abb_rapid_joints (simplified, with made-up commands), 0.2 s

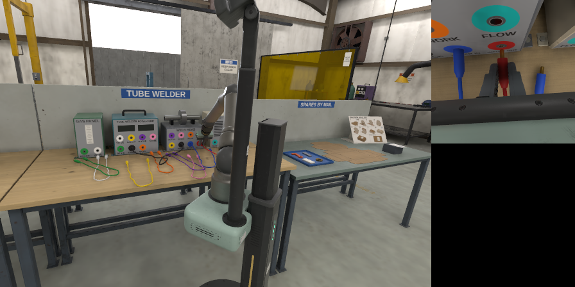R joints 68 43 26 92 -29 16 9, 506 -508 54, 45 -34 -83, -60 -80 0, 14. Torso joints 519. Base. Camera -348 832 530, 46 -84 -28, -87 -49 5
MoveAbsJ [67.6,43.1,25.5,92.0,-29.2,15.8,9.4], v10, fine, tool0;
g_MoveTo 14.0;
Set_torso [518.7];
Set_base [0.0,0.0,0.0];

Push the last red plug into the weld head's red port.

MoveAbsJ [67.4,43.5,25.6,91.2,-29.2,16.2,9.3], v20, fine, tool0;
g_MoveTo 0.0;
Set_base [0.1,-0.1,0.0];
